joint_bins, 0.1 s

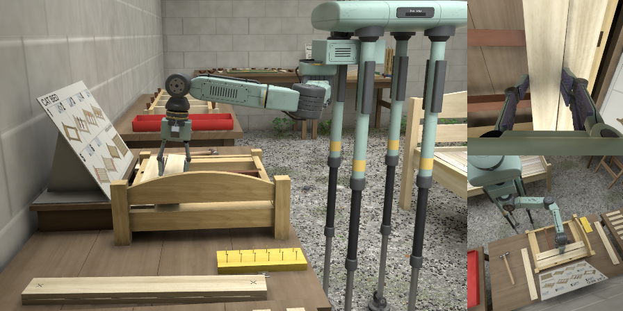R joints -77 91 82 85 -88 -92 82, 727 328 108, 10 2 -99, 99 0 10, 56. Torso joints 594. Base. Camera 647 1587 489, -7 -96 -26, -100 8 -1

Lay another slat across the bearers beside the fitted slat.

128 128 128 129 128 128 127 95 128 128 128 128
